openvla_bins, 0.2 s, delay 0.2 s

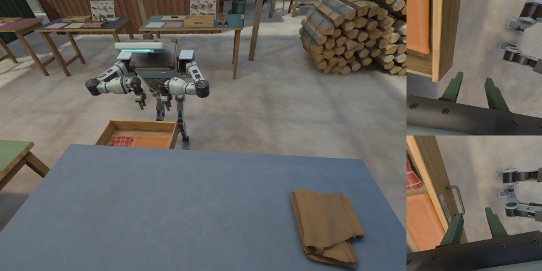R -492 -238 1516, 3 72 70, 8 -70 71, 44. L -276 -226 1501, 11 74 67, 9 -67 73, 44. Base. Camera 1736, -4 -69 -72

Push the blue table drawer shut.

129 137 132 122 128 128 85 128 128 128 128 128 128 102 128 128 128
